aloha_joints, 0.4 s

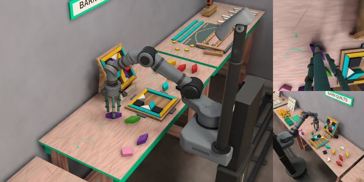R joints 24 -36 52 75 -16 62 -43, 650 35 41, 0 0 -100, 62 -78 0, 56. Torso joints 763. Base. Camera -412 1479 1377, 44 -71 -55, -85 -53 0
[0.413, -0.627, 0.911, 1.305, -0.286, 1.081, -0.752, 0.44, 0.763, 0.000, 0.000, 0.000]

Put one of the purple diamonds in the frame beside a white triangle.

[0.412, -0.626, 0.920, 1.303, -0.284, 1.073, -0.749, 0.31, 0.763, 0.000, 0.000, 0.000]
